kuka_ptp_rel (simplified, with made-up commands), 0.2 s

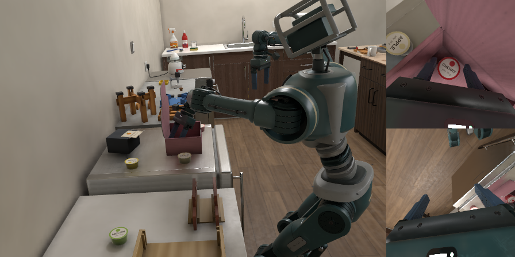R joints 135 54 -107 116 -58 98 -120, 353 -221 298, 0 0 -100, 0 100 0, 110. L joints 95 3 -110 56 -104 94 122, 605 124 100, 21 52 -83, 93 -37 0, 65. Torso joints 345. Base. Camera -330 1169 671, 58 -73 -35, -80 -60 -7

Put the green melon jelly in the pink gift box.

R: PTP_REL {A1 -0.10, A2 0.07, A3 -0.08, A4 0.20, A5 -0.14, A6 -0.17, A7 0.07}
L: PTP_REL {A1 4.57, A2 1.09, A3 -0.04, A4 2.39, A5 3.33, A6 1.99, A7 -1.22}
L: GRIP(75.0)
SET_torso({t1 1.5})
